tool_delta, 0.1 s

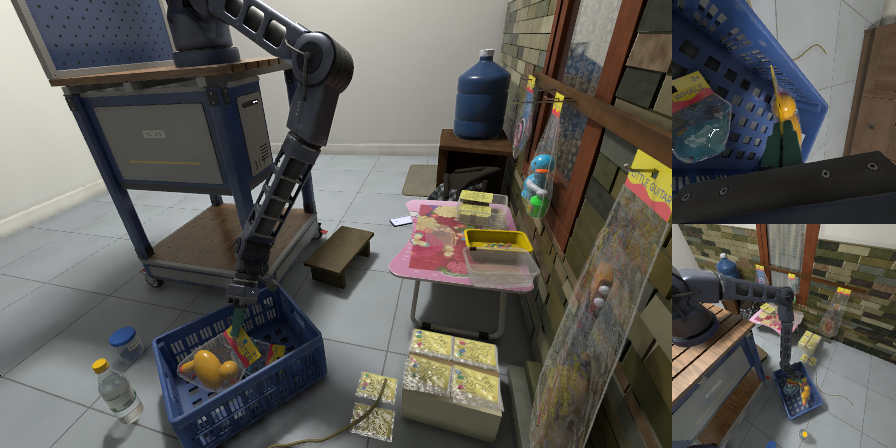R -316 639 606, -20 73 -65, -4 -67 -74, 1. Camera 863, -4 48 87, 100 8 0

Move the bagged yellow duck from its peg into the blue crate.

R507460543500500500499
